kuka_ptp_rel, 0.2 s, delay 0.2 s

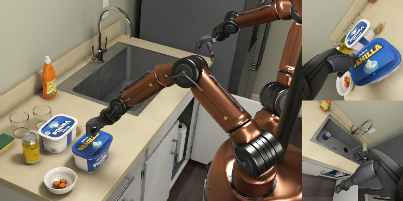R joints -37 -8 -58 120 -55 27 38, 399 -405 346, 0 0 -100, 91 -43 0, 81, tips 13 -10 103, 18 89 104, 3 90 105, -11 90 102. L joints -30 62 -39 86 9 6 12, 632 118 146, -1 1 -100, -99 -15 1, 0, tips 33 -59 84, 17 -36 58, 5 -33 61, -9 -31 63. Torso joints 289. Camera -24 1171 1138, 32 -77 -55, -90 -43 7

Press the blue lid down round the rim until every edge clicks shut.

R: PTP_REL {A1 -0.04, A2 0.08, A3 -0.10, A4 -0.04, A5 0.12, A6 -0.06, A7 -0.10}
L: PTP_REL {A1 0.22, A2 0.88, A3 0.17, A4 -0.30, A5 0.17, A6 -0.51, A7 0.22}
L: SET_thumb({thumb_x -0.5, thumb_y 1.6, thumb_z 0.5})
L: SET_ring({ring_x -0.3, ring_y -0.2, ring_z -2.5})
